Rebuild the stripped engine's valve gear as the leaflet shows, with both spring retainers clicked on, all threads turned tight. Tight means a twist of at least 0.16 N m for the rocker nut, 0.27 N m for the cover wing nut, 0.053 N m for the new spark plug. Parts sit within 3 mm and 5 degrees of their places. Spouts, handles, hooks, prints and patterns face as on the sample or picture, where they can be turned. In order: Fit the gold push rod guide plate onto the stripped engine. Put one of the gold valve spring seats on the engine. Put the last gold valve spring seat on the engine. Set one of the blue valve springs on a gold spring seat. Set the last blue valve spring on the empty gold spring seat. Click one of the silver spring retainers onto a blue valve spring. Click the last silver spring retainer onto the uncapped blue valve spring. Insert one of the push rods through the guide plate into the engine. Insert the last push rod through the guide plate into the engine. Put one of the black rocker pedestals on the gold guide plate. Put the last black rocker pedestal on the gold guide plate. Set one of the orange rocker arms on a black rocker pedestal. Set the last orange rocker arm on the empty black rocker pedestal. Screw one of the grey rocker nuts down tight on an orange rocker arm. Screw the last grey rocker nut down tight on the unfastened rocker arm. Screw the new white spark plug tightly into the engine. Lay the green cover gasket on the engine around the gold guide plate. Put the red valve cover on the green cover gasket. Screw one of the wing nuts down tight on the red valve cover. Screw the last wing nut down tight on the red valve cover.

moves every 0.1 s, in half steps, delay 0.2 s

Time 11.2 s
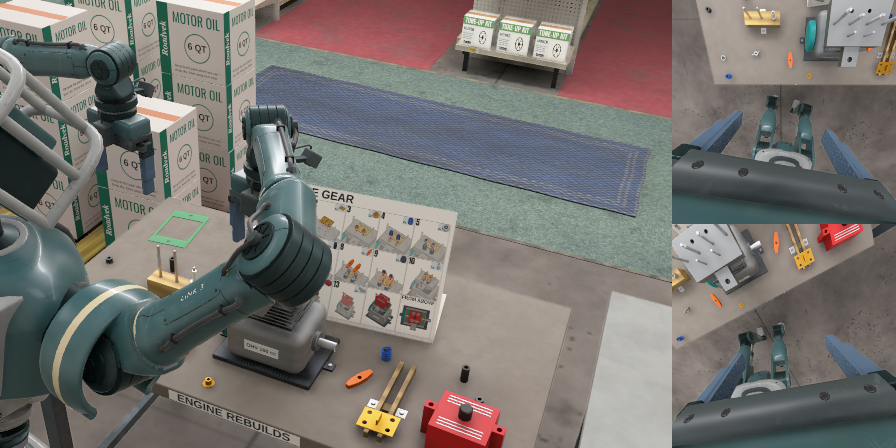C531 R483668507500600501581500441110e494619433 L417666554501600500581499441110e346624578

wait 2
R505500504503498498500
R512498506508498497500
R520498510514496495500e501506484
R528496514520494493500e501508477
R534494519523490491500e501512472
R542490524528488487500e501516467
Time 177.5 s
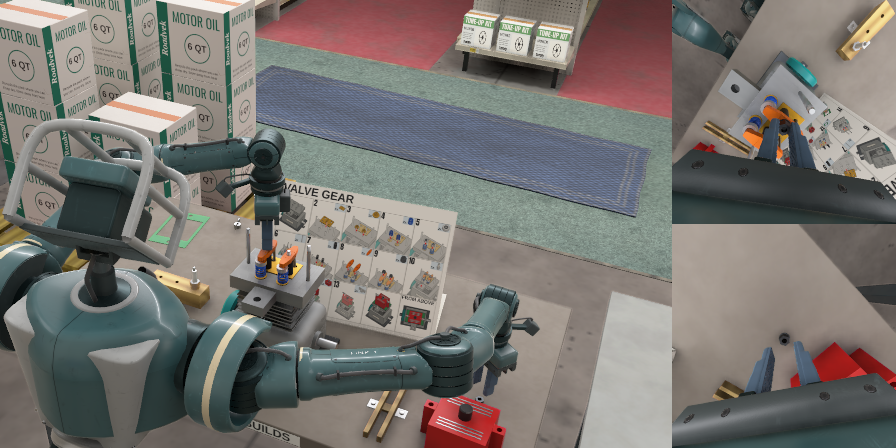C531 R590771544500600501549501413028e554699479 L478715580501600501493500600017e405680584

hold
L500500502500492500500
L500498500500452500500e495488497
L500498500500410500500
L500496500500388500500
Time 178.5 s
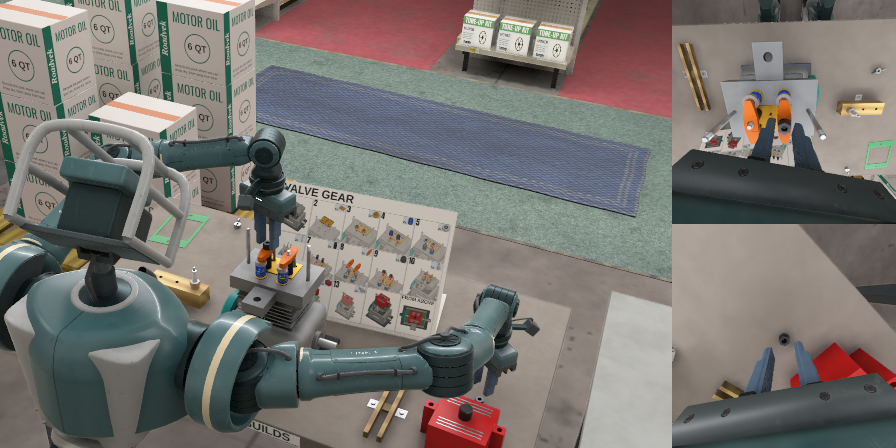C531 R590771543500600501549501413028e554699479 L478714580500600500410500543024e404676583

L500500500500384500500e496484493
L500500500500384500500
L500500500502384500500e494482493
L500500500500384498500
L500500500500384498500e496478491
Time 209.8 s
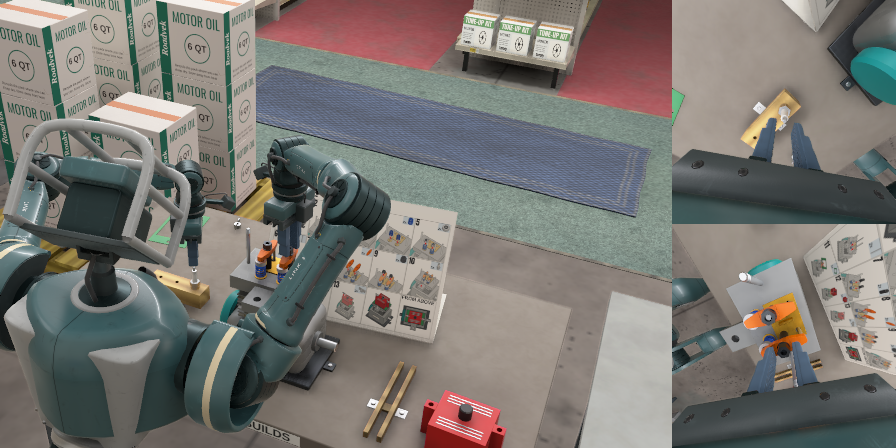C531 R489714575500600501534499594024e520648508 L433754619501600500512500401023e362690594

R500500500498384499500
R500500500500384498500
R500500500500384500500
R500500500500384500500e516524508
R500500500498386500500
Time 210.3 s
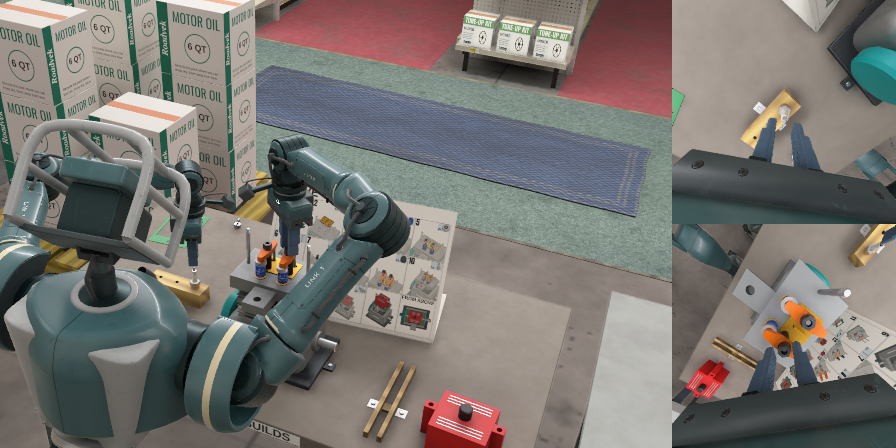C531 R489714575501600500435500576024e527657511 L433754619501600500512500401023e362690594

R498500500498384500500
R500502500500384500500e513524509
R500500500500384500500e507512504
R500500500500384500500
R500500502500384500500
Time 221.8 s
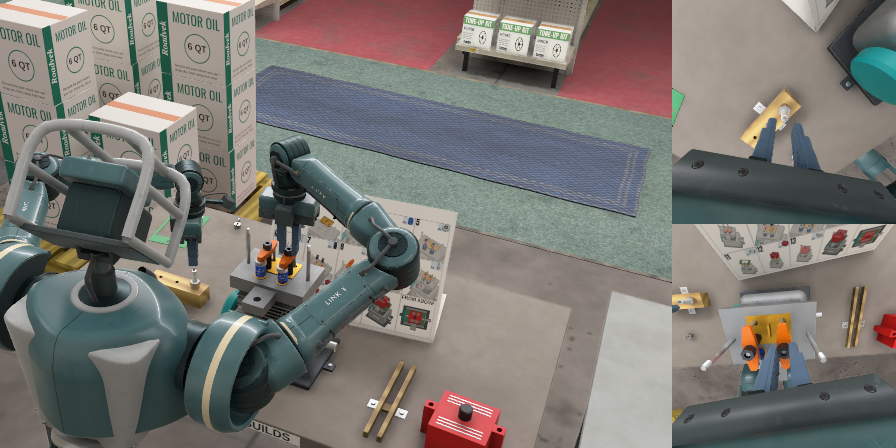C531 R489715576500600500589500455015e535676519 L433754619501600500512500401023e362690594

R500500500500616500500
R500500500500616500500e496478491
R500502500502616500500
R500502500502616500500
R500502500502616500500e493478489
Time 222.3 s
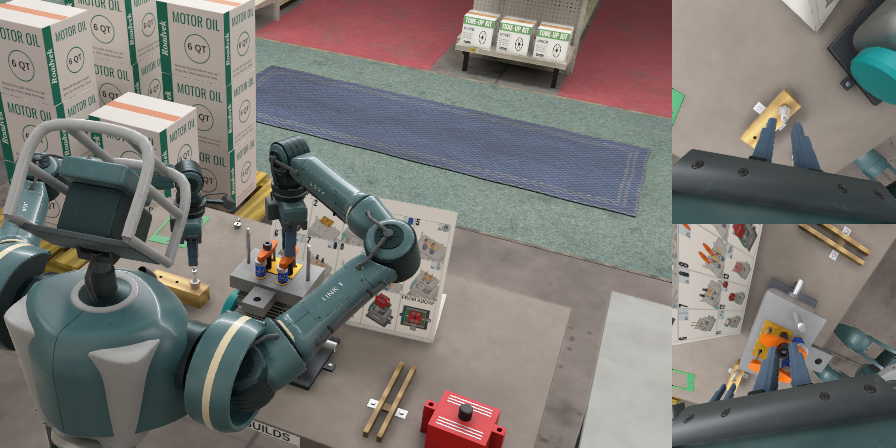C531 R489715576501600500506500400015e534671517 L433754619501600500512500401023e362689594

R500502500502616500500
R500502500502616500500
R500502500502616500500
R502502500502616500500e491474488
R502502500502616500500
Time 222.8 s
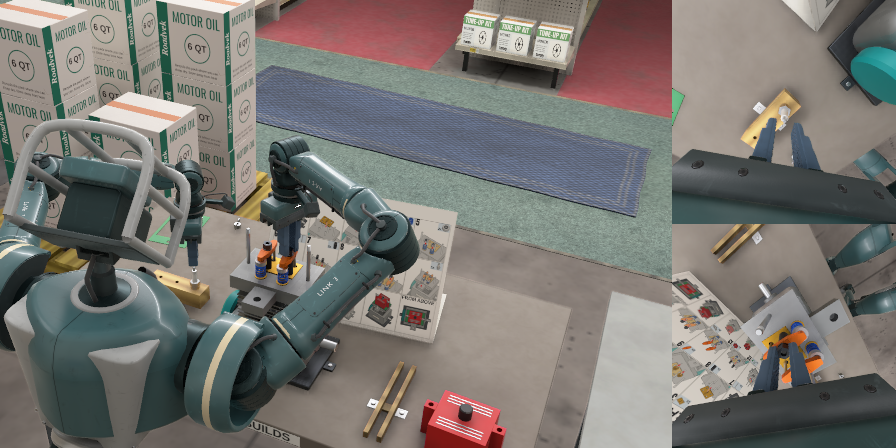C531 R489715576500600500417500445015e532666515 L433754619501600500512500401023e362690594

R502502500502616500500
R502502500502616500500
R502502500502616500500e485472487
R502502500502616500500
R502502500502616500500
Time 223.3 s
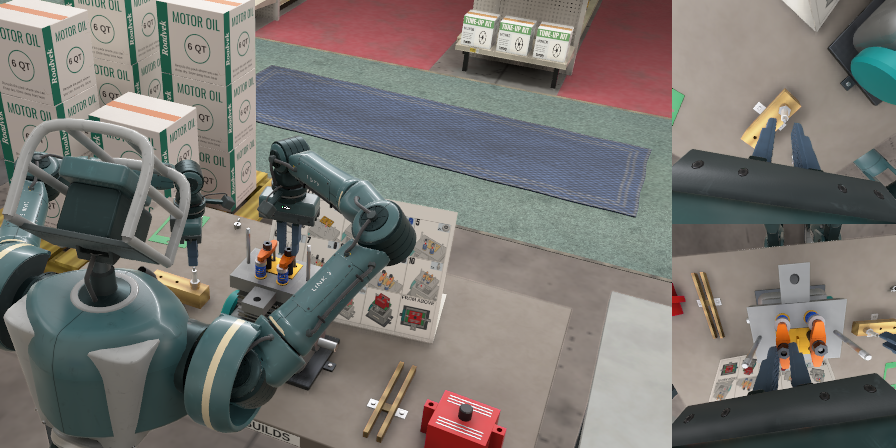C531 R489715576500600500411500545015e528659512 L433754619501600500512500401023e362690594

R502502500500616500500
R502502500500616500500e475468490
R502502500500616500500
R502502500500616500500
R502502500500614500500
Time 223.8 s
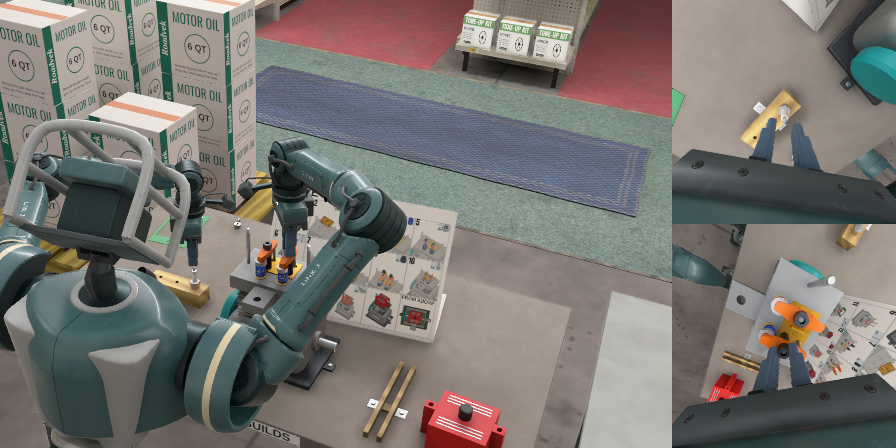C531 R489715576500600500494500600015e523651509 L433754619501600500512500401023e362690594

R502502500500616500500
R502502500500616498500
R502502500500608498500e450460489
R502502500501570498500
hold
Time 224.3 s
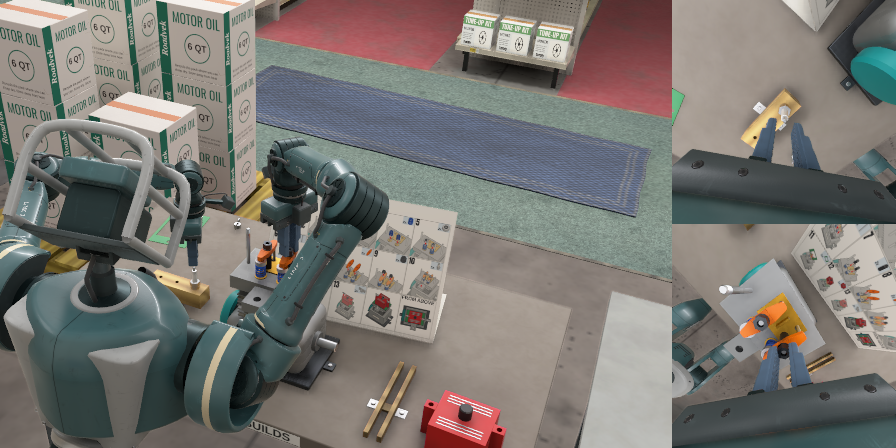C531 R489715576500600500582500557015e514643507 L433754619501600500512500401023e362689594

R502502500500504500500
hold
hold
R502502500500498500510
R502502500500498500509
hold
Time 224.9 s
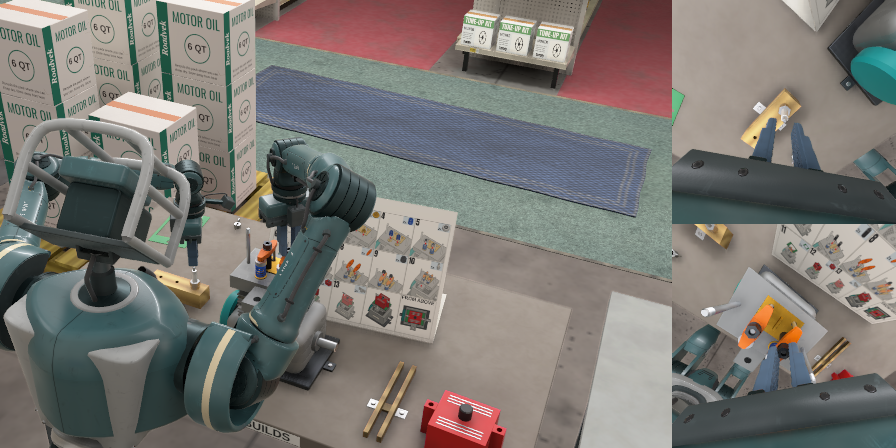C531 R489715576500600500589500546016e512642507 L433754619501600500512500401023e362689594

hold
R500498500500492500500
R500498500500456500500
R500496500500416500500
R498496500500392500500
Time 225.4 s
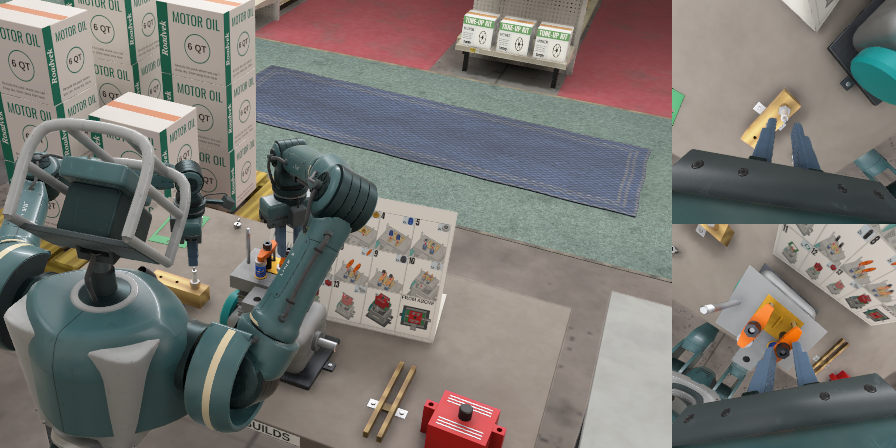C531 R489715576500600500582500557024e513643507 L433754619501600500512500401023e362689594

R500496500500388500500e544540512
R500498500500388498500
R500500500500390498500
R498500500498390500500
R500500500498388500500
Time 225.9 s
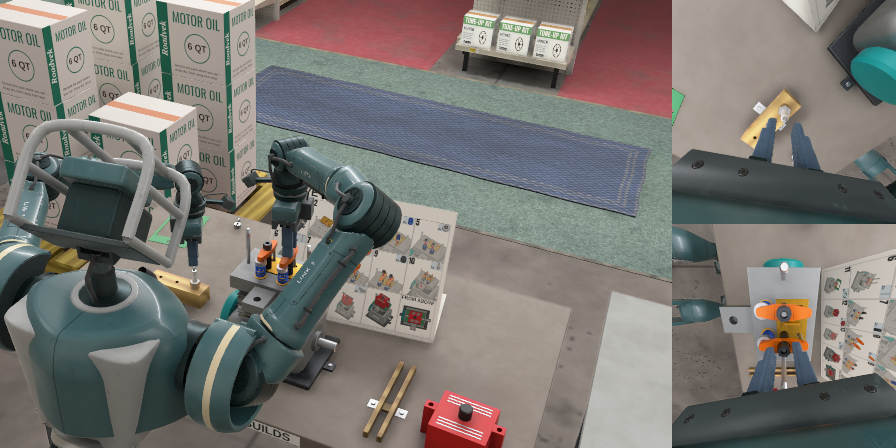C531 R489714576501600501497499600024e523651509 L433754619501600500512500401023e362690594

R500502500500388500500
R500502500500390500500
R500500500500390500500e514522509
R500500500500388500500
R498500500500388500500
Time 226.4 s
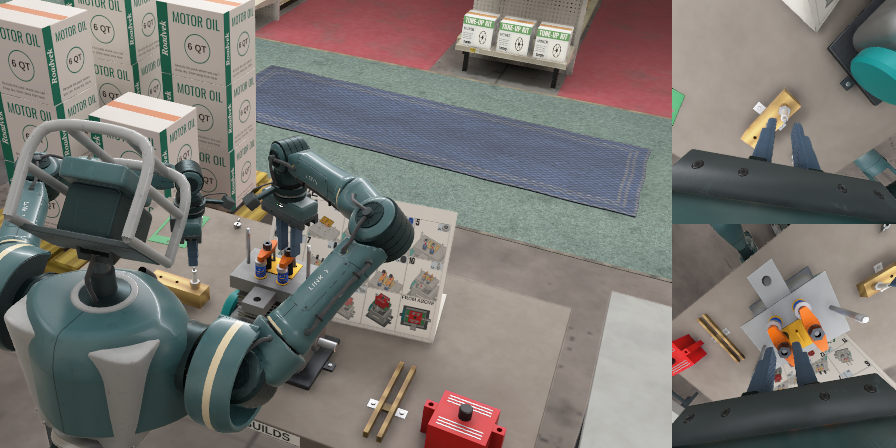C531 R489714576500600500414500552024e529659512 L433754619501600500512500401023e362689594

R500500500498388499500
R500500500500390498500e505512505
R500500500500390500500
R500500500500388500500e507514504
R500500500498388500500
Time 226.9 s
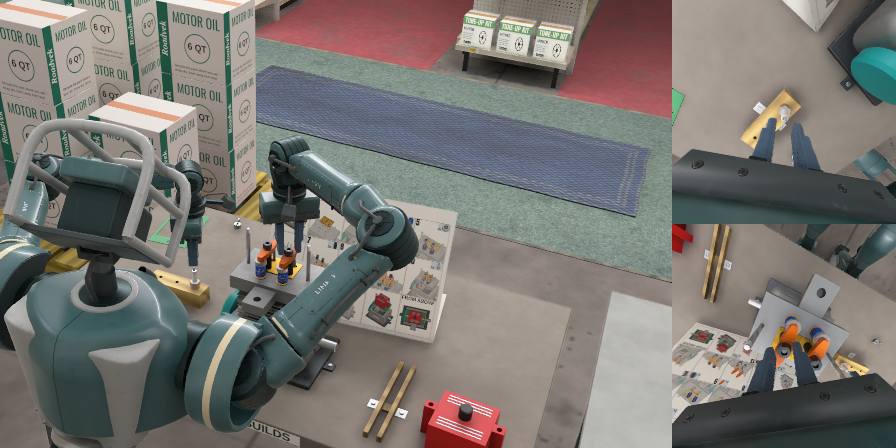C531 R489714575501600501411501455024e531664514 L433754619501600500512500401023e362690594

R500500500498388500500
R500500500500390500500
R500500500500388500500e506518507
R500500500500388498500
R500502500500390498500
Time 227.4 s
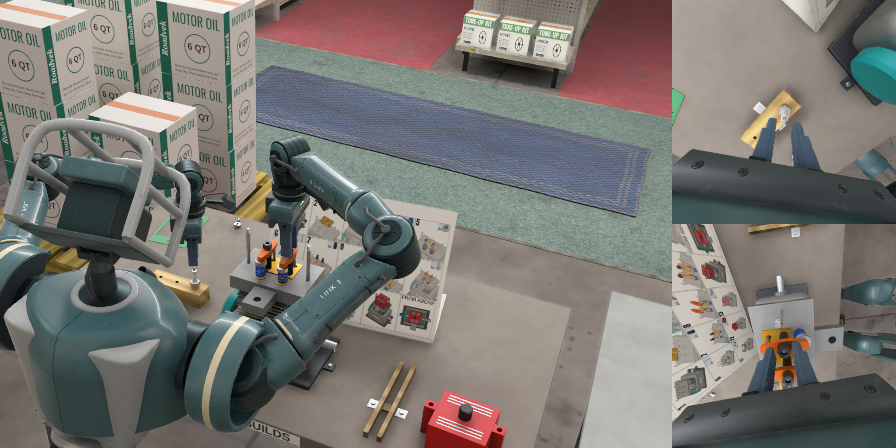C531 R489714575500600501491501400024e534670516 L433754619501600500512500401023e362689594

R500504500498388500500
R500504500498388500500e504518507
R500504500500396500500
R500502500500434500500
R500500500500474500500
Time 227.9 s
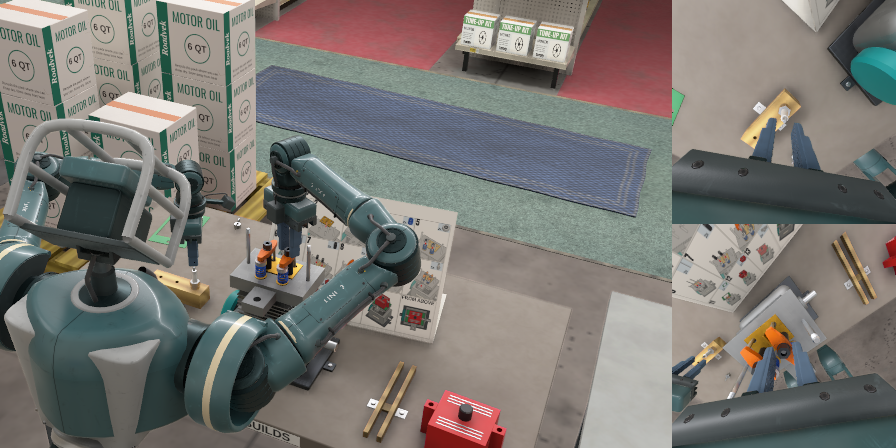C531 R489715575500600501578500437024e535675518 L433754619501600500512500401023e362690594

hold
R498500500500500500476
hold
hold
hold
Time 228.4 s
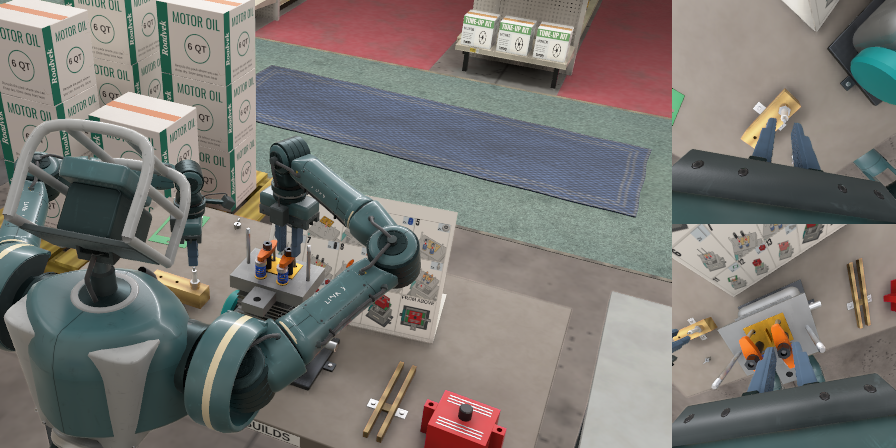C531 R489715576500600501585500447016e535676518 L433754619501600500512500401023e362690594

R500500500500508500500
R500502500500546500500
R500502500500588500500e496482493
R500502500500610500500
R500502500500614500500
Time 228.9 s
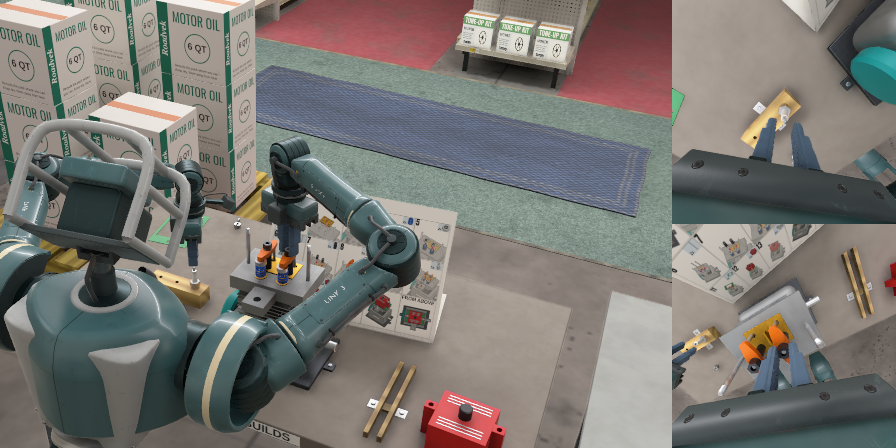C531 R489715576500600500564500423015e534674518 L433754619501600500512500401023e362690594

R500502500500614500500
R500502500502616500500e494478491
R502502500502618500500
R502502500500618502500
R502500500500618502500e491476490
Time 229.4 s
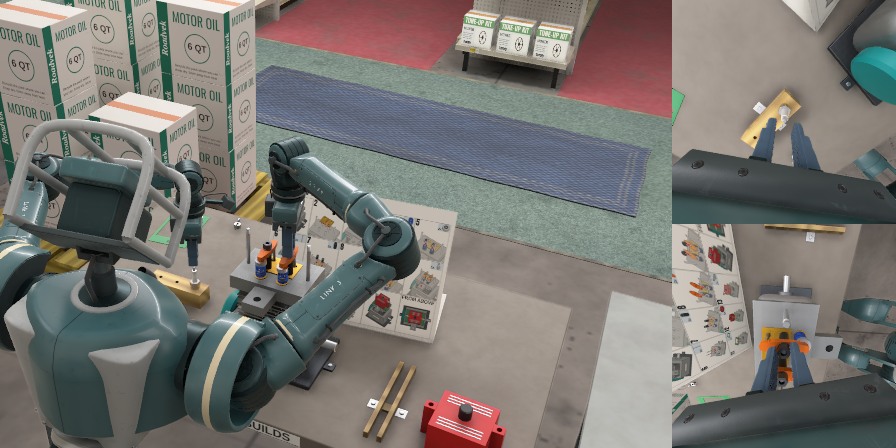C531 R489715576501600501469501405018e533669516 L433754619501600500512500401023e362690594

R500500500500618500500
R500500500502616500500
R500500500502616500500
R500500500502616500500e487472491
R500500502500616500500
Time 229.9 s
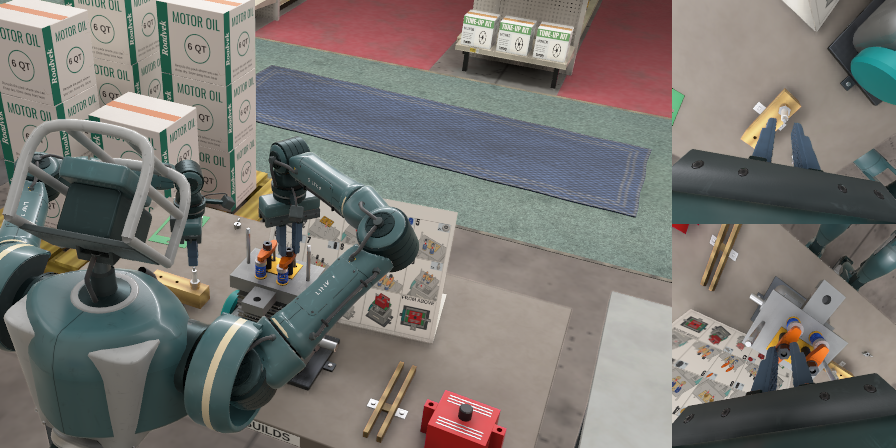C531 R489715575500600501402500478018e531663513 L433754619501600500512500401023e362690594

R500500502500616500500
R502500500500616500500e481472488
R502500500502616500500
R502500500502618500500
R502500500500618500500
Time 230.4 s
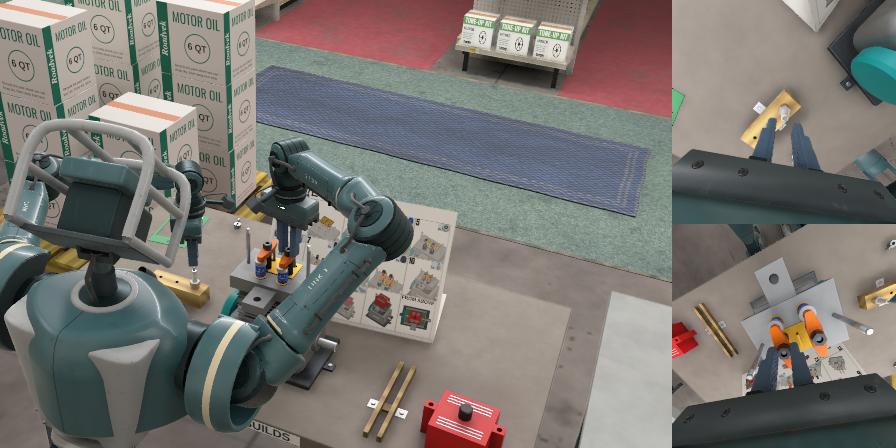C531 R489715576500600501431500572018e527656511 L433754619501600500512500401023e362690594

R502500500500608500500
R502500500500570498500e482478494
hold
hold
R500500498500502500500
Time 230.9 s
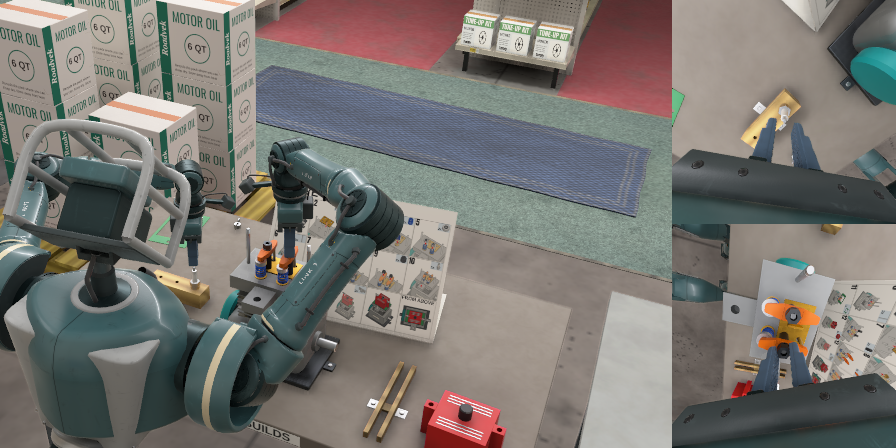C531 R489715576501600501496500600016e522651509 L433754619501600500512500401023e362689594

hold
R500500500500502500510 L500502500
R500500500500502500509 L500510498
L500522498
L498532499
L498536500500498500500
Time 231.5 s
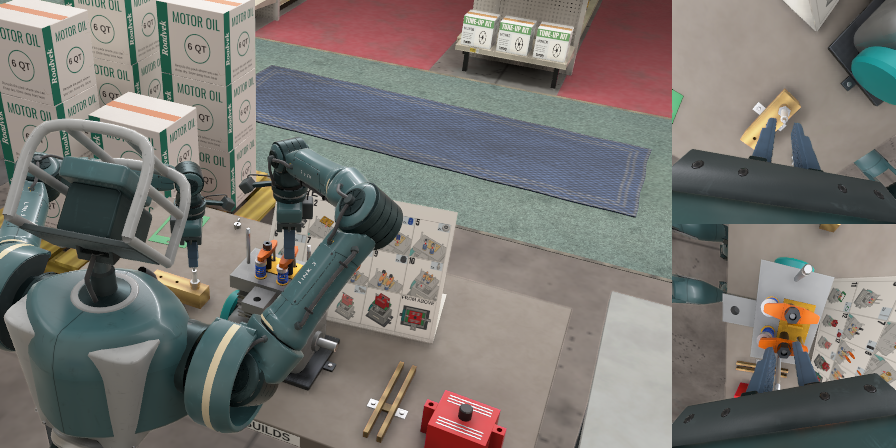C531 R489715576501600500497500600025e522651509 L433756618501600500512500401023e362691595

L500536500
L502534500
L500530500
L500524500
L500512500e502496500
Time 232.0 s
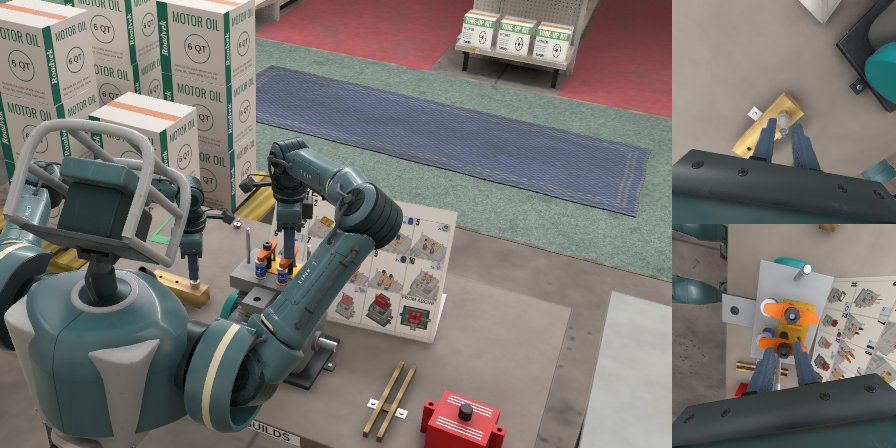C531 R489715576501600501497500600025e522651509 L433765618501600500513500401023e362695595

Le502494500
L500500500
L500500500500500500478
L500500500
hold
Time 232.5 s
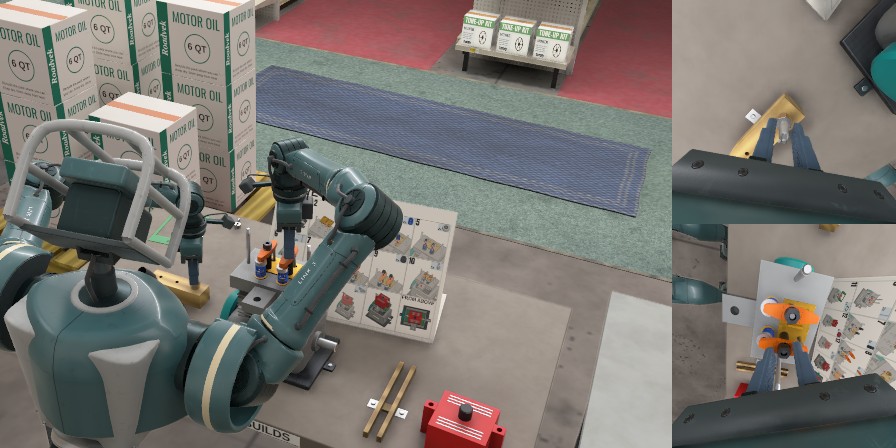C531 R489715576501600501497500600025e522651509 L433767618501600500513500401019e362695595

hold
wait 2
R500488498 L500486500
R502472500 L500470500
R511454503500494500500 L501446498500492500500
R522446507500486500500 L502430491500482500500
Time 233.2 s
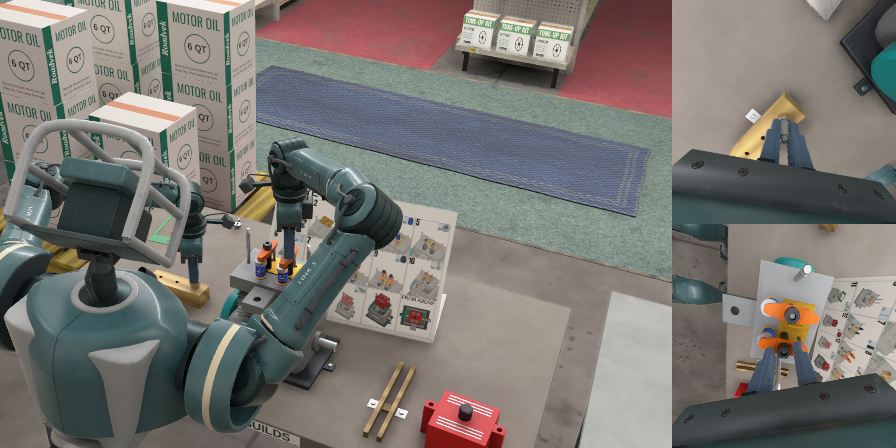C531 R489714576501600500497500600025e522650509 L433765618501600500513500401011e362694595

R538450511500484500500 L507416478500472500500
R550464512500484500513 L510414465500466500500e500450490
R563486516500482500500 L514414455500462500500
R569506514500480500500 L518418448498462500500
R575532513500478500500 L523424443498462500500
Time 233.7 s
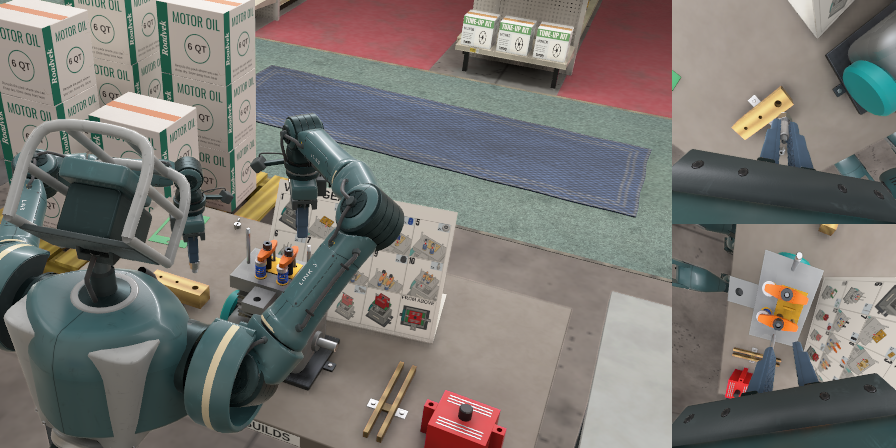C531 R498702578500600501485499599033e524651508 L434745613501600501534500406011e361683593

R575552513500478500500 L526428438500462500500
R573570511500476500500 L531432433500462500500e523452484
R565580507500476498500 L534436430500462500500e533450482
R554584503500476500500 L538442427498462500500e537452481
R542580502500480500500e531548501 L542450426498462500500e540456480
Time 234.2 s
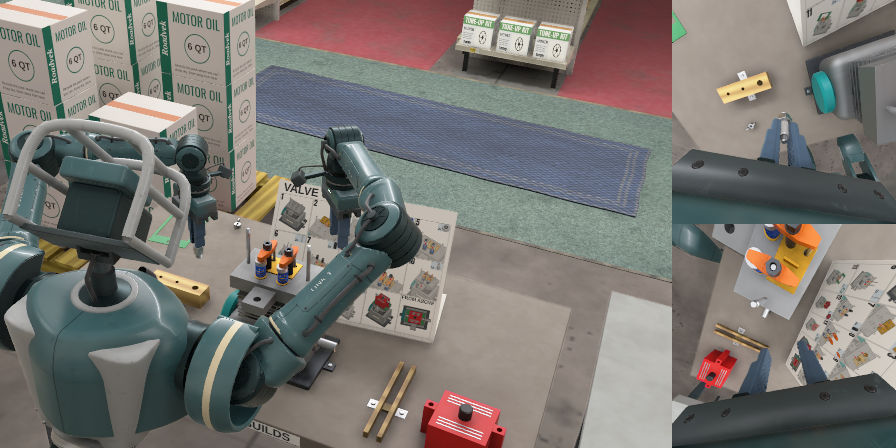C531 R517714581500600500465500594038e533661508 L441726597501600501564500423011e366671589

R525562502500486500500e525542502 L548458425500462500500e548458476
R513540501500490500500 L553464423500462500500e555460474
R502518500 L559472422500462498500e561464471
R500506500 L564484423500462498500e567468469
L568500426500462500500e574476468
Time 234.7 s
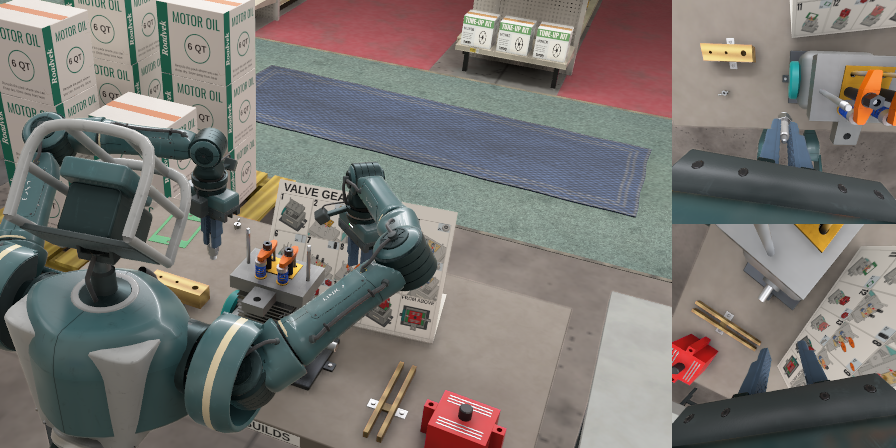C531 R525730582500600500452500588038e538670508 L453714577500600501586500449011e380660583

L572510431500464500500e576484467
L563520446500468498500e567494471
L552522461500474498500e554498477
L536522477500482498500
L523516486500488500500
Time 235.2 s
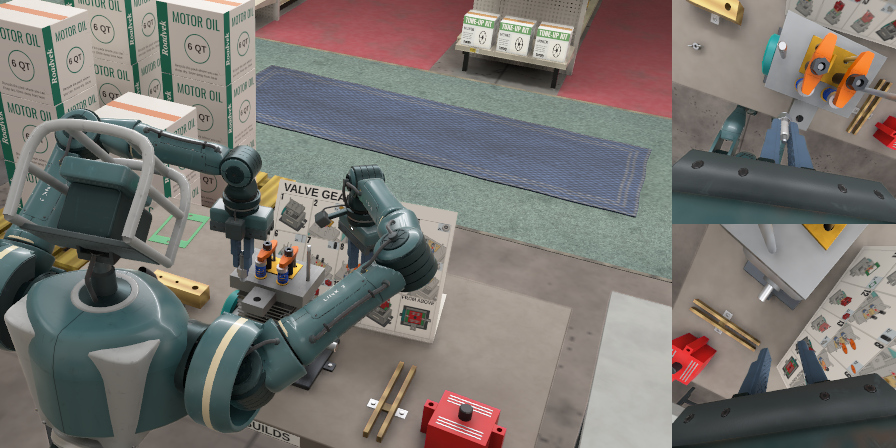C531 R525730582500600500452500588038e538670508 L470716559500600500598500479011e398656575

L513510493
L505506497500498500500
hold
hold
hold
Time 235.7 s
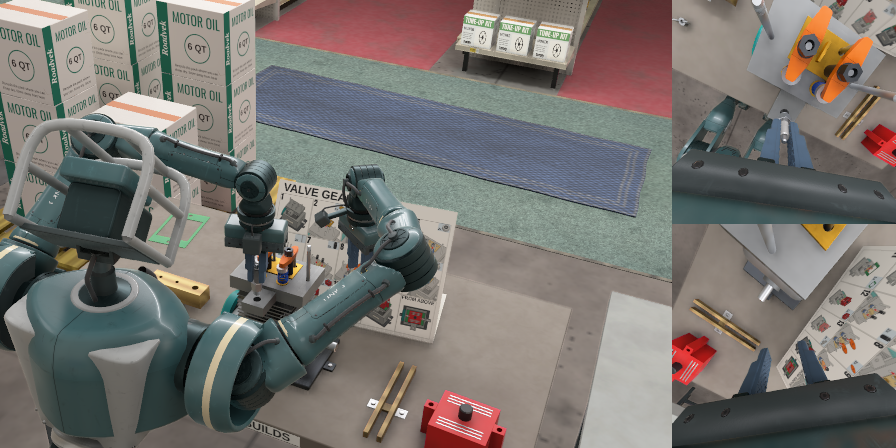C531 R525730582500600500452500588038e538669508 L475719557500600500599500486011e402657573

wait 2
L500508500
L500516500
L500518500
L500516502
L500514502
L500514500
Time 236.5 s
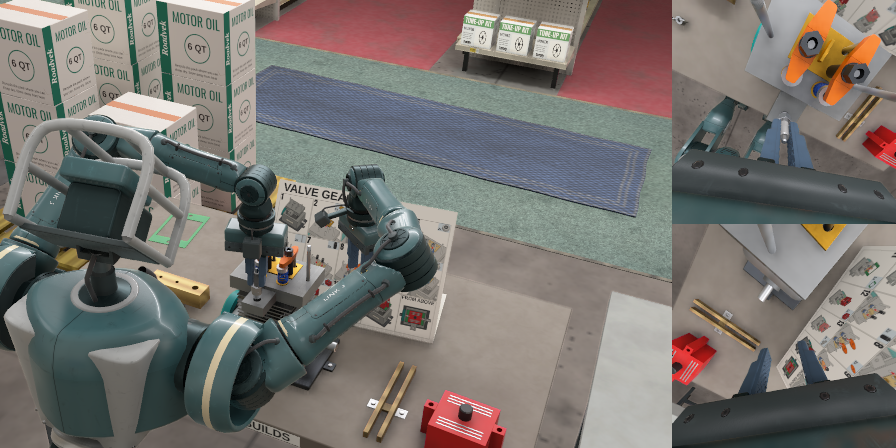C531 R525730582500600500452500588038e538669508 L475722557500600500599500486011e402658574

hold
hold
hold
L500504502500544500500
L500504502500588500500e500526518
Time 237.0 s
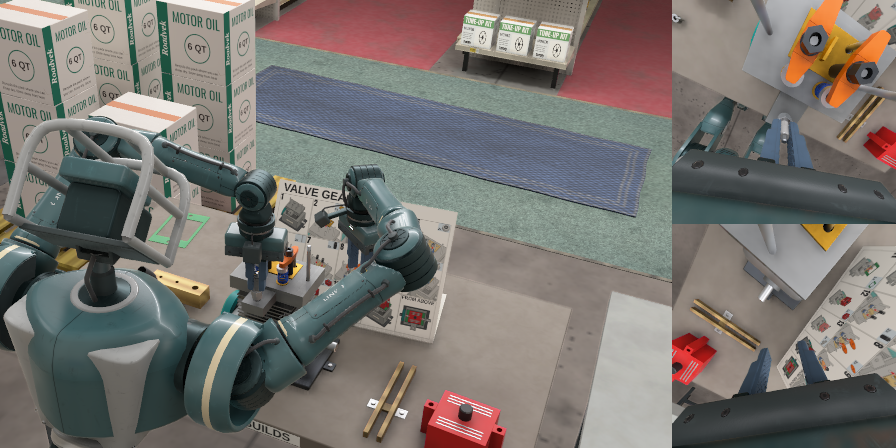C531 R525730582500600500452500588038e538669508 L475724556501600500599499486011e402659574

L500504502500610500500
L501504504500612500500e502530518
L503504503500614500500
L502504501500612500500
L502504501500612500500e506528515
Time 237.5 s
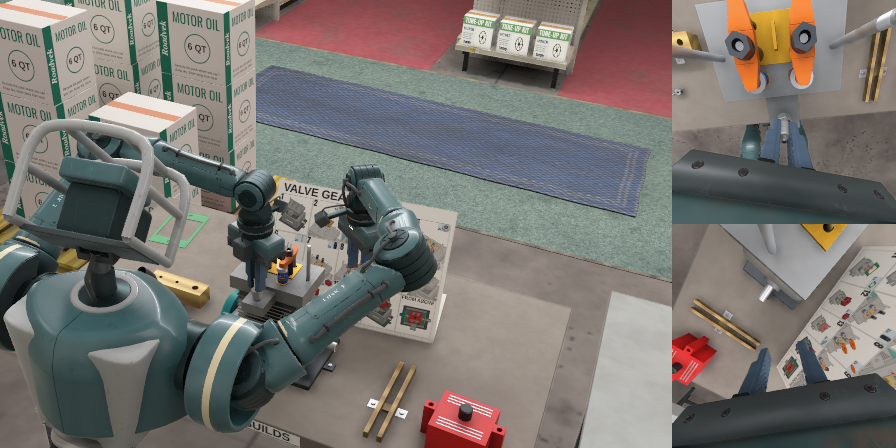C531 R525730582500600500452500588038e538670508 L474724557501600500559500419011e402666579

L504504501500612500500
L504504501500614500500
L504504499500614502500e508526508
L504504499500612502500
L504502499502612500500
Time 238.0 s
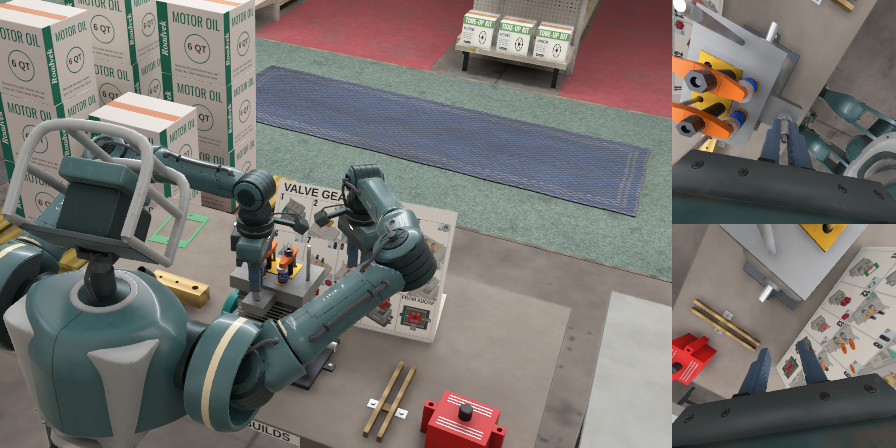C531 R525730582500600500452500588038e538669508 L474724557501600500464500407011e404673583

L503502497502614500500e509522504
L503502497502614500500
L503502497502612500500
L503502495502612500500e511516502
L503502495502612500500
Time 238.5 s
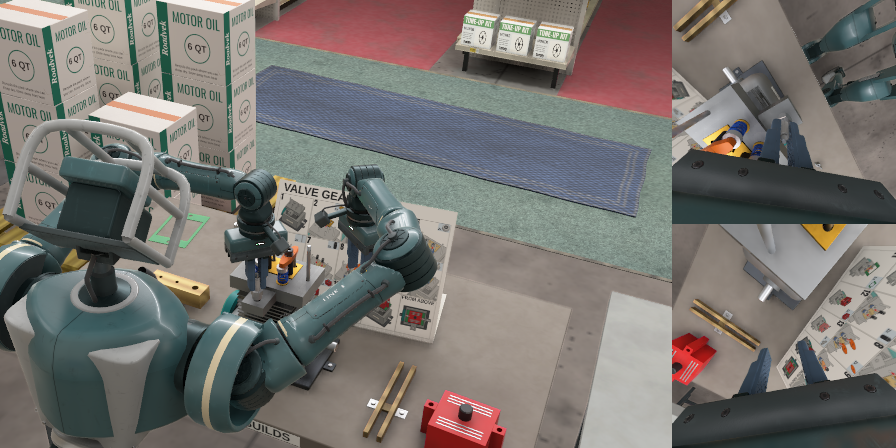C531 R525730582500600500452500588038e538670508 L475724557501600500402501481011e405680585

L501502496502614500500
L501502496502614500500e507518502
L501502496502614500500
L499500496502612500500
L499500496502612500500e504514501
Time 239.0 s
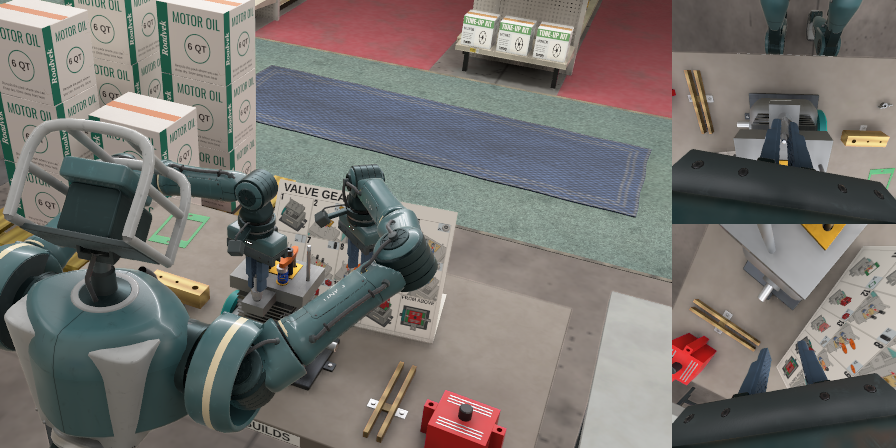C531 R525730582500600500452500588038e538669508 L475724557501600500431501572011e407684585

L499500496502614500500
L499500496500606500500
L499500496500568500500
L498500499500528500500
hold
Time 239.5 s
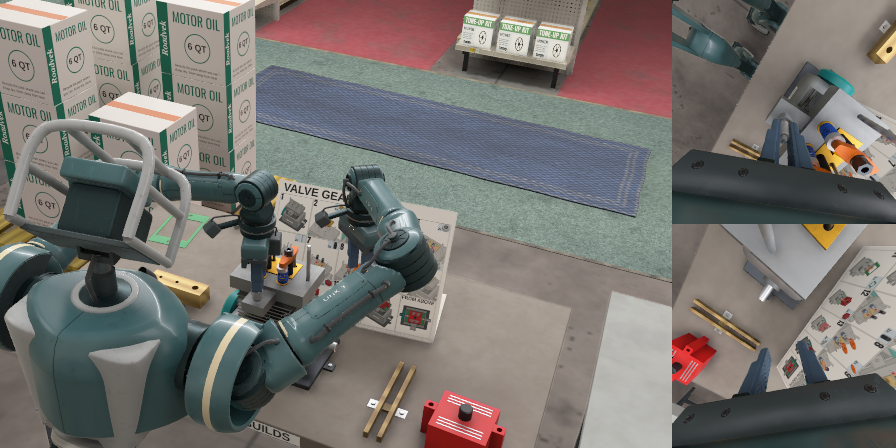C531 R525730582500600500452500588038e538670508 L475724557501600500518500598011e408688585

hold
L498500499500500500510
L498500499500500500506
hold
L500500500
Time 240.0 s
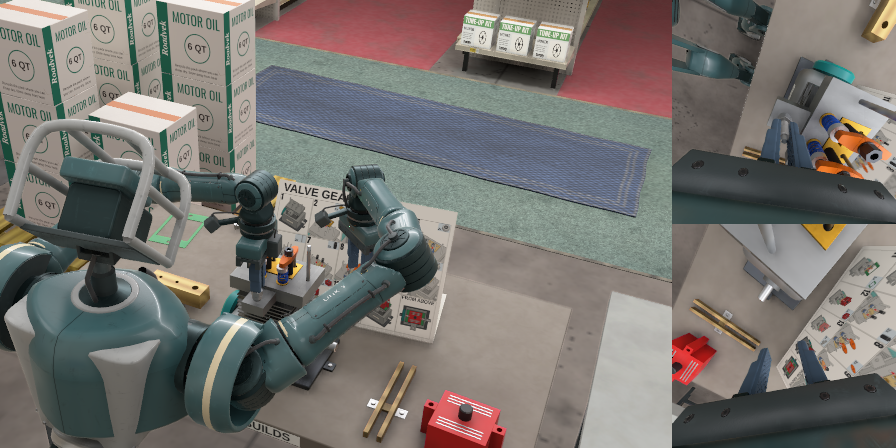C531 R525730582500600500452500588038e538670508 L475724557500600500524500597016e408688586

L502500500500494500500
L500500500500456500500e498486499
L500500500500414500500
L500500500500392500500
L500500500500388498500e494486499
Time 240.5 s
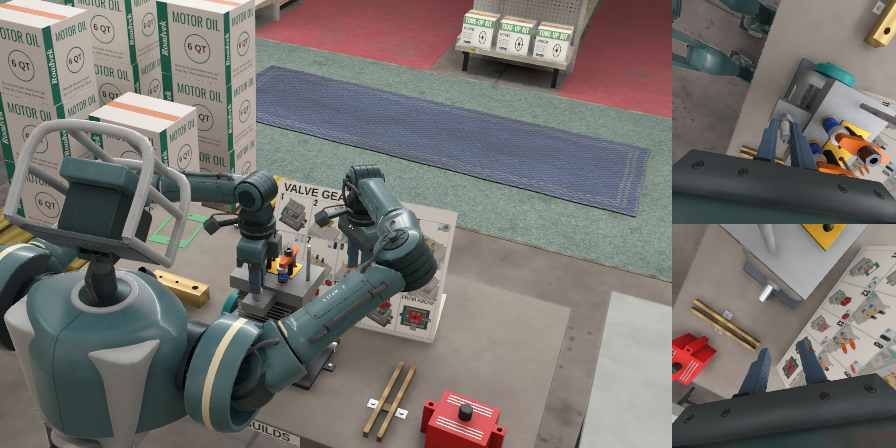C531 R525730582500600500452500588038e538669508 L475724557500600500503500600017e407686585

L500500500500388500500
L500500500500388500500
L500500500500388500500e493480498
L498500500500388500500
L500498500500388500500
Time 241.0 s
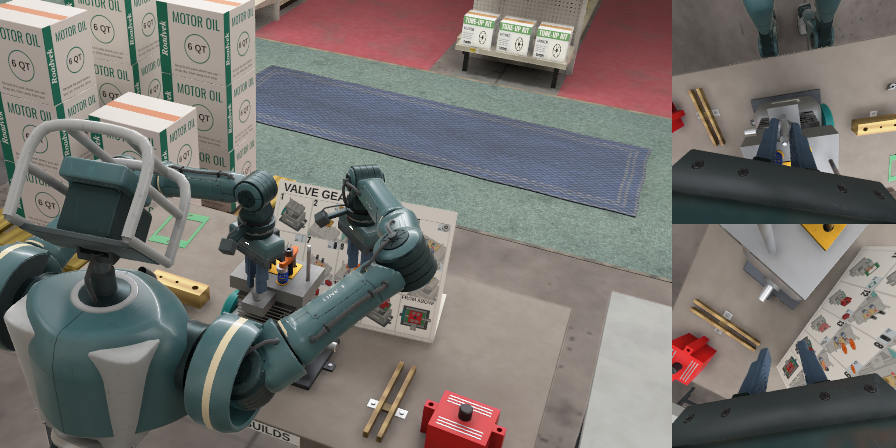C531 R525730582500600500452500588038e538670508 L475724556501600500417501556017e406683585

L500500500500388500500e495478495
L500500500500388500500
L500500502500388500500
L500500500500388500500e496474491
L500500500500388500500
